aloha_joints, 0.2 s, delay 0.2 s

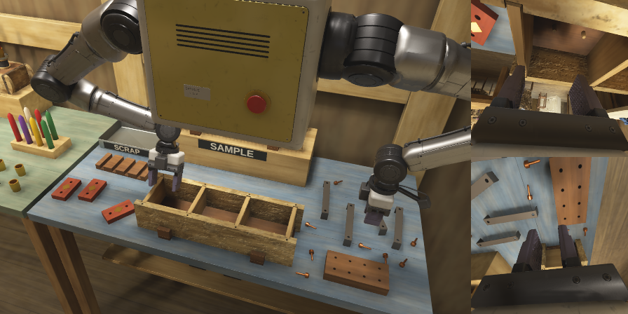R joints 46 79 -122 136 17 -56 -4, 130 -344 188, 1 0 -100, -100 -1 -1, 27. L joints 17 59 -84 126 47 -75 72, 116 254 142, -38 -1 -92, 1 -100 0, 66. Torso joints 632. Base. Camera -639 -188 888, 77 22 -60, 30 -95 2
[0.304, 1.034, -1.469, 2.199, 0.815, -1.315, 1.252, 0.70, 0.808, 1.370, -2.130, 2.380, 0.304, -0.974, -0.072, 0.29, 0.632, 0.000, 0.000, 0.000]

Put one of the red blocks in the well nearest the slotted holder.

[0.280, 1.269, -1.446, 2.099, 0.916, -1.086, 0.989, 0.70, 0.808, 1.370, -2.129, 2.380, 0.304, -0.975, -0.071, 0.29, 0.632, 0.000, 0.000, 0.000]
